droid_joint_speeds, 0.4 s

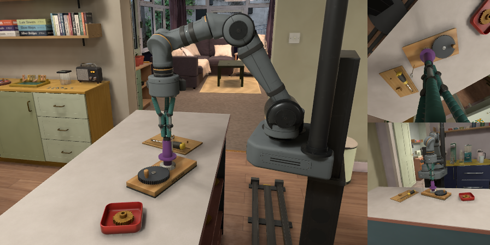R joints -94 79 23 85 -25 86 155, 412 255 156, -1 0 -100, -27 96 0, 7. Torso joints 703. Base. Camera -56 1077 520, 42 -85 -33, -90 -43 -2

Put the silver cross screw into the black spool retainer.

[0.08, -0.08, -0.03, 0.07, 0.03, -0.05, -0.74, 0.83, 0.000, 0.000, 0.000, 0.000]
